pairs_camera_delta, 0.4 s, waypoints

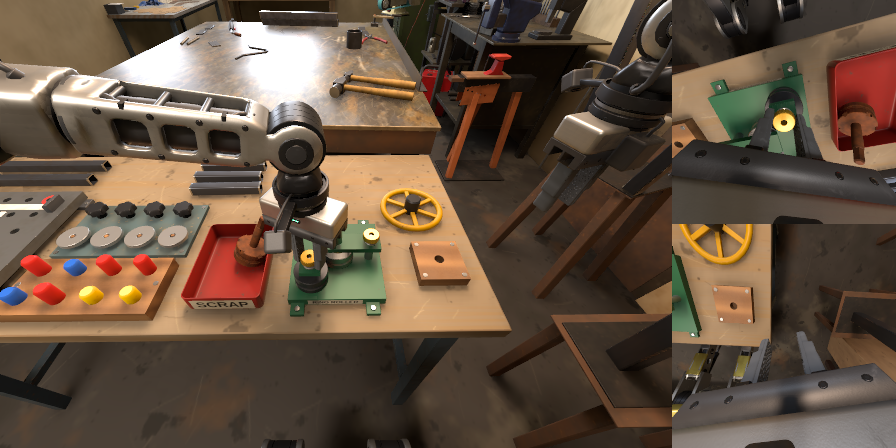R 323 -38 389, 0 70 72, 96 -21 21, 36. L -43 54 435, 0 70 72, -90 -31 30, 28. Base. Head 0 46. Camera 1234, 0 -70 -72

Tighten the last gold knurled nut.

R: position x=+0 y=+0 z=+0 | L: position x=+0 y=+0 z=+0 rotation rx=+0.0 ry=+12.9 rz=+13.2 grip=+15 | base forward=+0 left=+0 turn_left=+0.0 | head pan=+0.1 tilt=-0.2
